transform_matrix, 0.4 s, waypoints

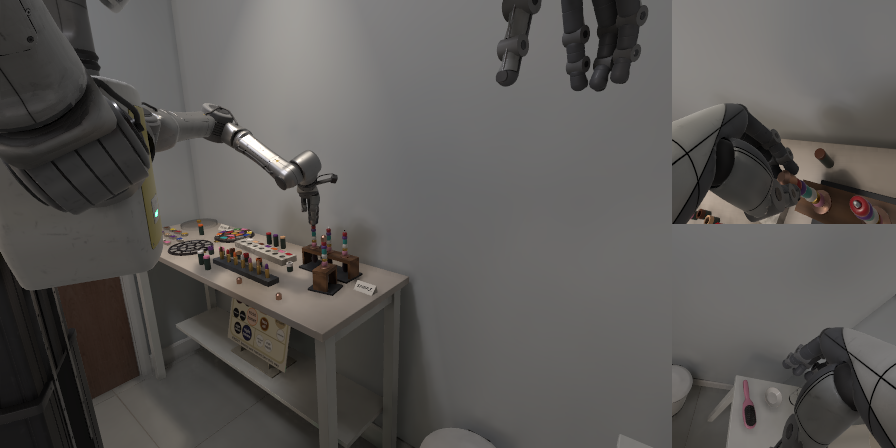R 499 -454 1338, 0 0 -100, 100 0 0, 104, tips 9 -10 133, 25 112 135, 7 113 135, -11 113 131. L 588 426 972, -1 0 -100, -36 -93 0, 9, tips 17 -38 134, 26 -63 135, 6 -65 135, -11 -44 65. Base. Camera 169 -697 1298, 39 88 -27, 91 -42 -2
right matrix: -0.001 1.000 -0.003 0.499 1.000 0.001 0.003 -0.454 0.003 -0.003 -1.000 1.338; gripper: 0.104; thumb: 0.009 -0.010 0.133; index: 0.025 0.112 0.135; middle: 0.007 0.113 0.135; ring: -0.011 0.113 0.131
left matrix: 0.935 -0.355 -0.007 0.588 -0.355 -0.935 0.003 0.426 -0.007 0.000 -1.000 0.972; gripper: 0.009; thumb: 0.017 -0.038 0.134; index: 0.026 -0.063 0.135; middle: 0.006 -0.065 0.135; ring: -0.011 -0.044 0.065
base: 0.000 0.000 0.000

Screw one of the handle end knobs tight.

right matrix: -0.001 1.000 -0.002 0.499 1.000 0.001 0.001 -0.453 0.001 -0.002 -1.000 1.338
left matrix: 0.329 -0.944 -0.001 0.586 -0.944 -0.329 -0.002 0.427 0.002 0.001 -1.000 0.972; gripper: 0.000; thumb: 0.017 -0.044 0.132; index: 0.025 -0.060 0.134; middle: 0.006 -0.062 0.133; ring: -0.011 -0.045 0.063
